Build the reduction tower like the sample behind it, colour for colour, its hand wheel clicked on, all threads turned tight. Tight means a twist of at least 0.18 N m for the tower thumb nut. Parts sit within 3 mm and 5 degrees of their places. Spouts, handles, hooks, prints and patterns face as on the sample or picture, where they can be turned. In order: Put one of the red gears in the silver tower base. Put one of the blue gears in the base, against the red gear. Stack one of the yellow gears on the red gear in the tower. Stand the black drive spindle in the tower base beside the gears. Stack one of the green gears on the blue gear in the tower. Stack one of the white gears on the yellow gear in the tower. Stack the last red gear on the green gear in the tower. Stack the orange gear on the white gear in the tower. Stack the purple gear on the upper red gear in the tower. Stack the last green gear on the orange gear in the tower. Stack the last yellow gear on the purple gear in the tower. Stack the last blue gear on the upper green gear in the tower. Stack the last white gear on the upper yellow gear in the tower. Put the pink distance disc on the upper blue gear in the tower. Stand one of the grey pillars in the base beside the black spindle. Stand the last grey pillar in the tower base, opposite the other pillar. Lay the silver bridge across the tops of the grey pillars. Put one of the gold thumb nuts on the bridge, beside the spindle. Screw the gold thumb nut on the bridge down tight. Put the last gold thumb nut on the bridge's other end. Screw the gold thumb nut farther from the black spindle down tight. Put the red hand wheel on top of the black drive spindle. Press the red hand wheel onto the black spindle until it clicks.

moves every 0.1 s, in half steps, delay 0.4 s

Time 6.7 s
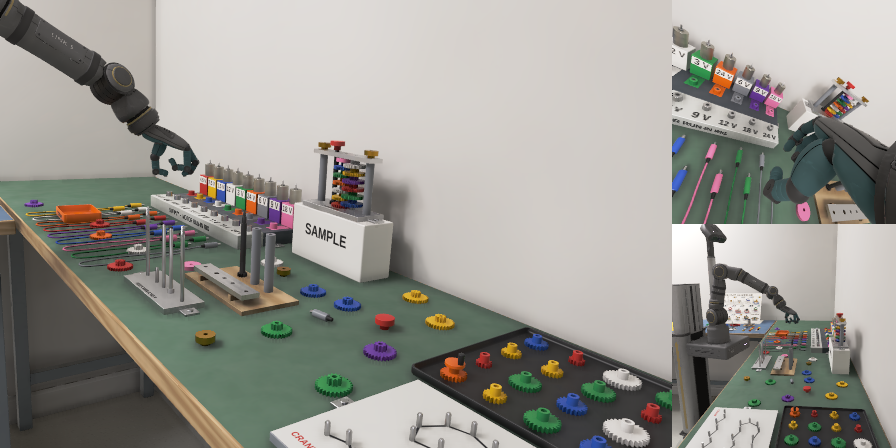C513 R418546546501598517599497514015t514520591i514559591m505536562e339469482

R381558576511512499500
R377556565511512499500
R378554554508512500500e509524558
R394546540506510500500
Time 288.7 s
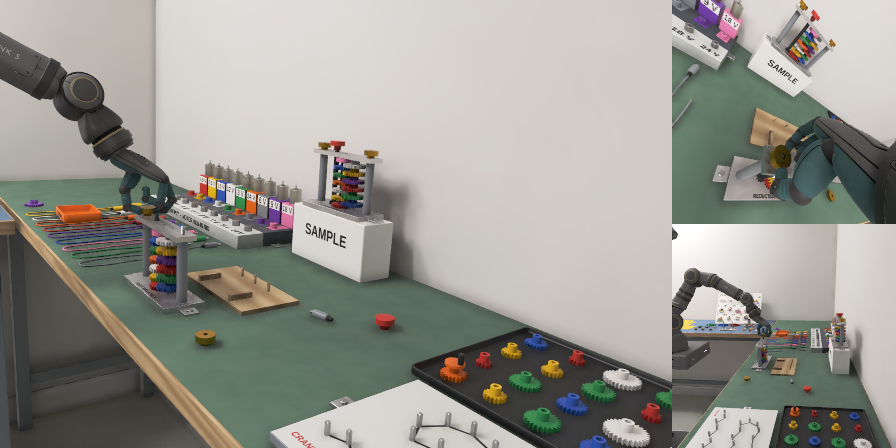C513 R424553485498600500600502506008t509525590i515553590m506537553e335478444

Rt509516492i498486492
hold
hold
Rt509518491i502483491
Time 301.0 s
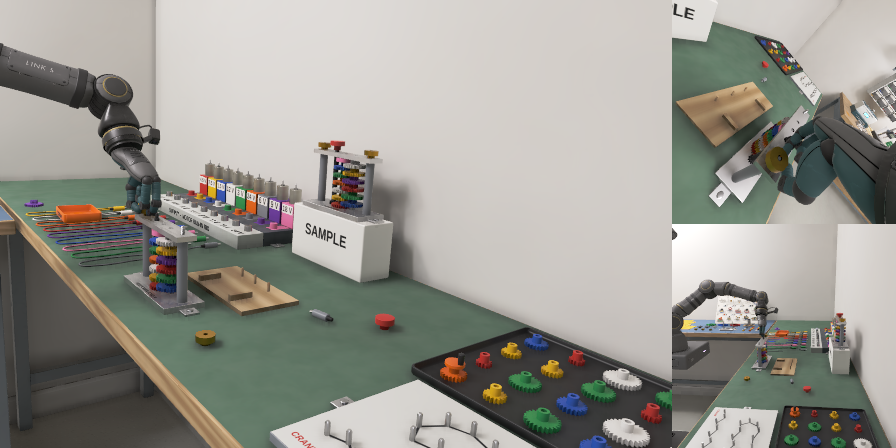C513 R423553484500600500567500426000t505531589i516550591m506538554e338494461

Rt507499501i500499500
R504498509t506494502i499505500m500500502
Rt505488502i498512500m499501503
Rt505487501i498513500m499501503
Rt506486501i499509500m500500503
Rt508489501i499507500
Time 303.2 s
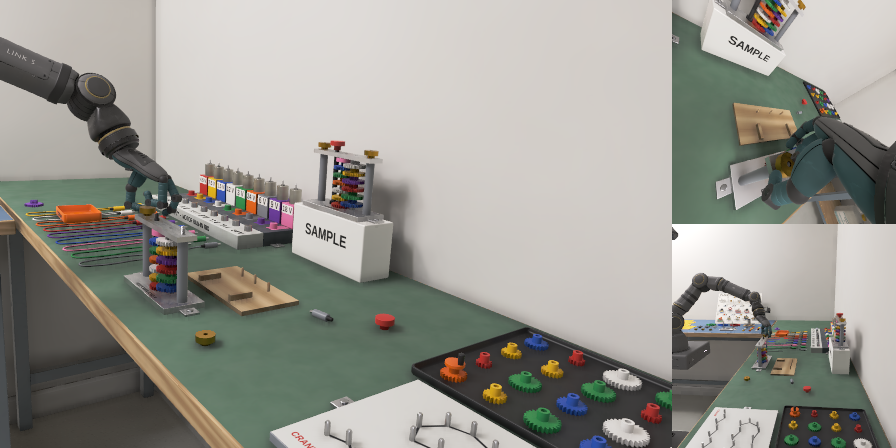C513 R425553488499600499599501483022t513516591i513565592m505537562e335484453

hold
hold
Rt500501500
Rt500502499
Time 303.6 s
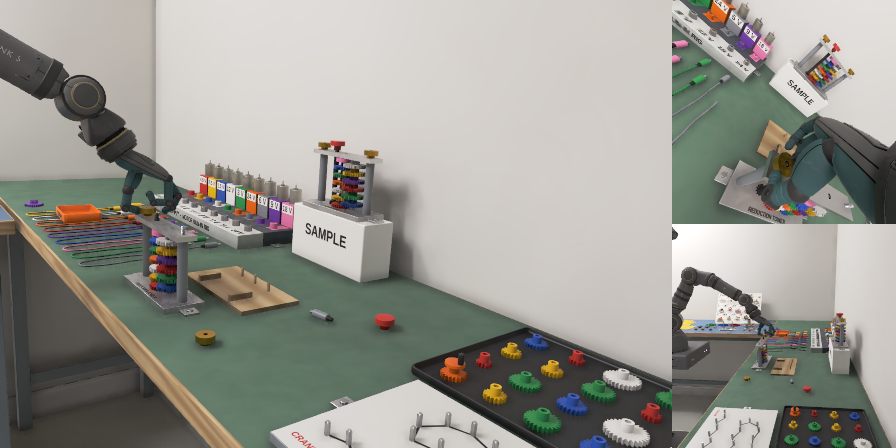C513 R424553488500600499591500542021t514516591i513563592m505537562e340476437

R502500496t500499500i501495500
R499502493502500501500i501489500
R498502490t500505499i501496498m500500499
R499500493502500501500t501515496i502491495m500500497
R499500497t502522493i503486492
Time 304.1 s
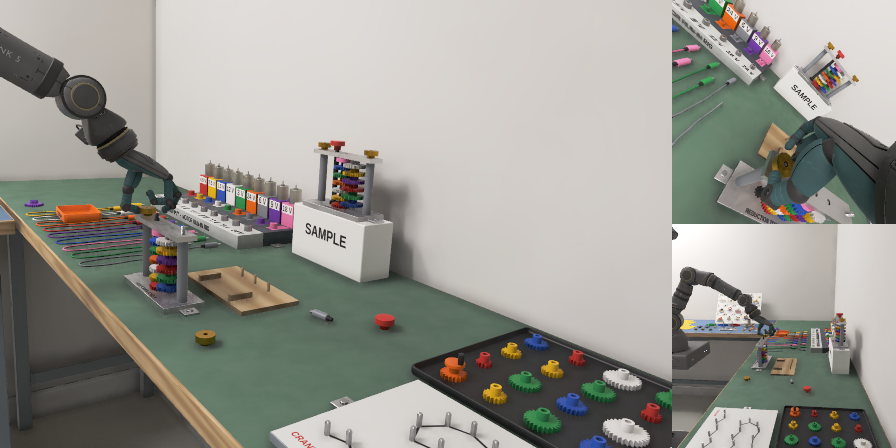C513 R424553488500600499589500545022t514516591i513563592m505537562e341476435

Rt502522492i503485492m500500497
Ri502485492m500500497
Rt503520491
Rm500500497
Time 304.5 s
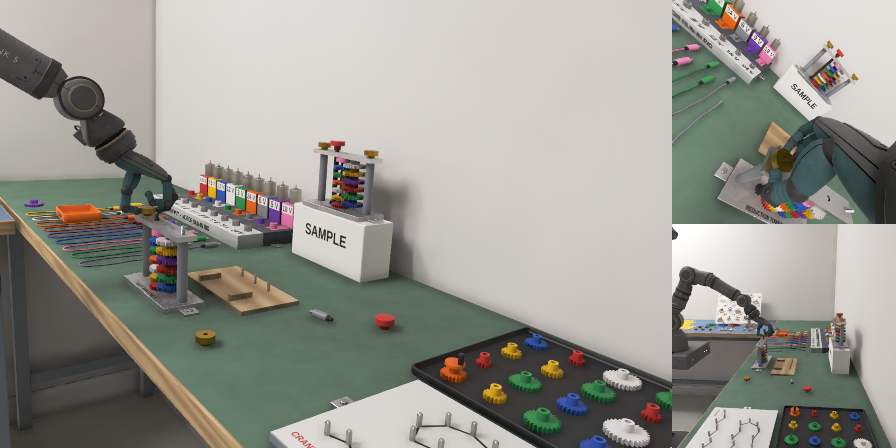C513 R424553487500600500589500545014t514519590i515555590m505537561e341475434

Ri494487493
hold
Rt504519490m500500498
R503498504500506500500i493486492m500500498
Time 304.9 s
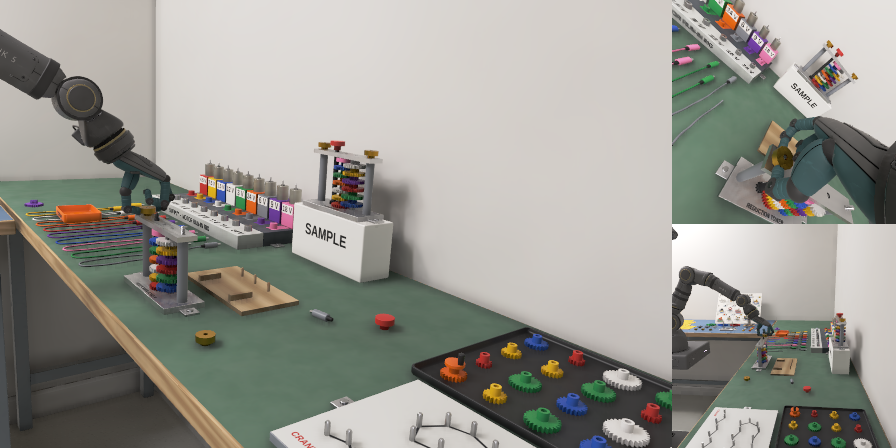C513 R424553486500600500589500545009t514523590i524552590m505537558e341475434

R503500504500516500500
R505500503500532500500
R506500501500550500500t506518489i497484490m500501499
R508500497500564500500
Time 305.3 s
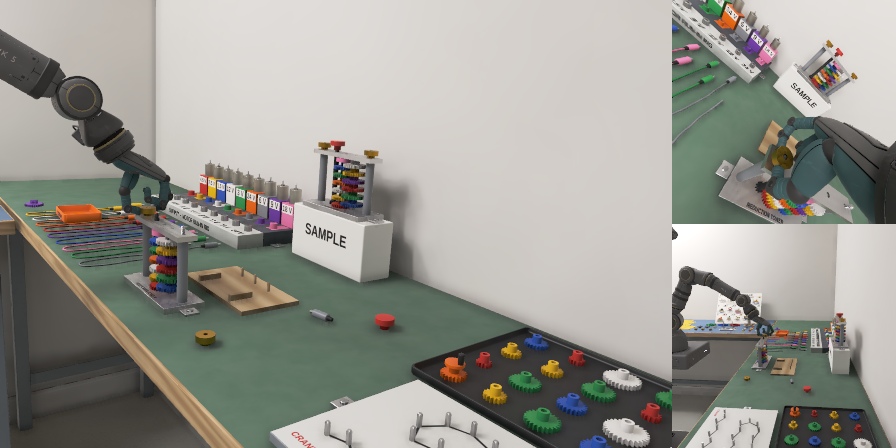C513 R424553486500600500589500545009t514523591i524552590m505537555e341475434

R505498494500570500500t503517491i499486492
R506498492500572500500
R505498487499574502500t501516492i501484492
R502496483500566500500t499513495i502487495
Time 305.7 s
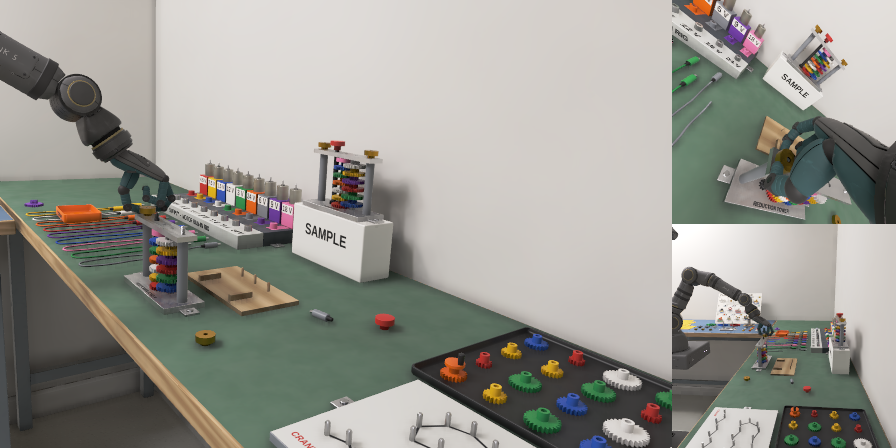C513 R423553487500600500597500525007t517525590i519551589m505537553e338476438

R499494481500550500500t496506499i502490496
R496494482498536499500t495502500i501495498
R494496481498530499500t495500501i500498499
R495498479500528500500t495498501i500499500
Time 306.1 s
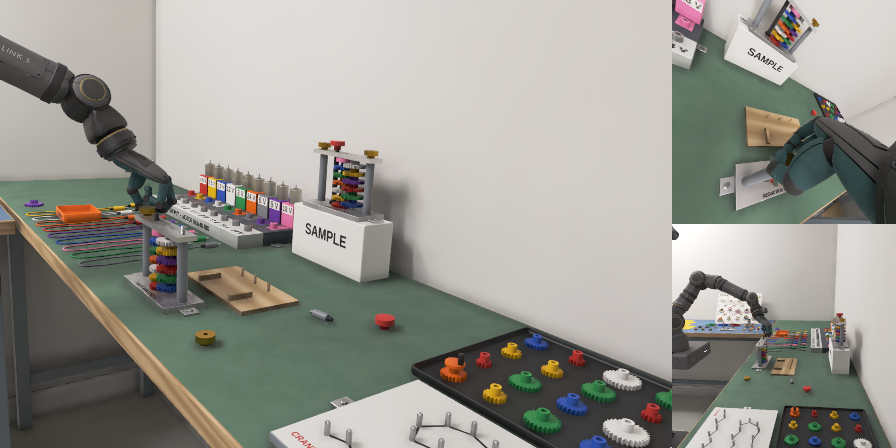C513 R424554489499600501598501482000t521537585i516546588m505538553e335481449

R495498479500526500500t496497501i500501500
R495498479500534500500t496496502i500502501
R495498479500550500500t496496502m500500501
R495498479500554500500t496499502i499501501m500499502
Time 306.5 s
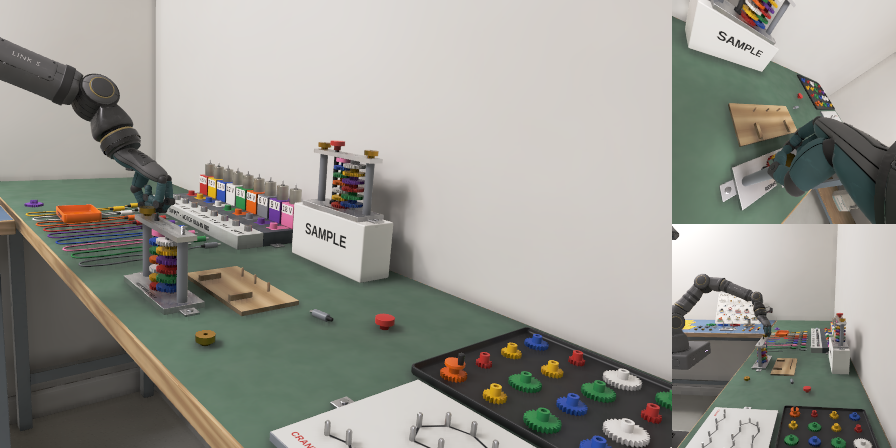C513 R424553489500600500592500461000t519536587i516546590m505538553e335485454

R493498478500542500500t497500501i499500501m500499503
R493498478500528500500t498500501m500499503
R491498477500518500500m500500503
R497496494500498500500m500500503
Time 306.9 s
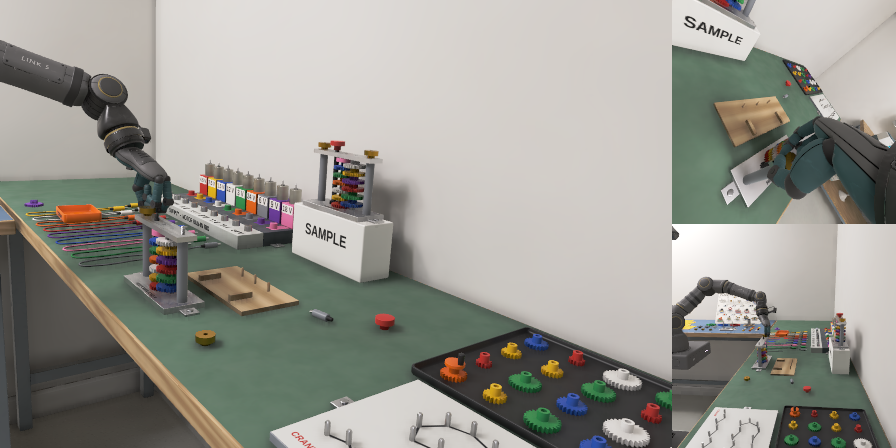C513 R425553489500600501581501442000t517532589i517546590m505538553e336489458

hold
Rm500500502
hold
hold
